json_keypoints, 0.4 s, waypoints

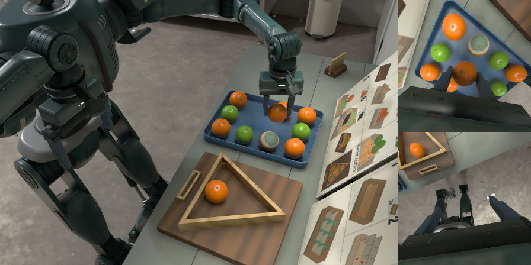R 261 -177 278, 0 0 -100, 0 -100 0, 110. L 487 290 94, 0 0 -100, -89 -45 0, 53. Base. Camera 730 -495 781, -40 61 -69, 86 51 -5
{"right": {"points": [260.6, -177.4, 398.2, 260.7, -112.3, 278.3, 260.6, -242.3, 278.2]}, "left": {"points": [486.6, 289.6, 213.5, 454.6, 273.5, 93.4, 519.7, 306.0, 93.7]}, "base": [0.0, 0.0, 0.000]}

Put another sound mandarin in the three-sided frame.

{"right": {"points": [260.7, -177.7, 398.1, 260.7, -112.5, 278.2, 260.6, -242.5, 278.1]}, "left": {"points": [490.4, 207.9, 259.8, 455.7, 202.5, 139.9, 524.7, 213.6, 139.8]}}
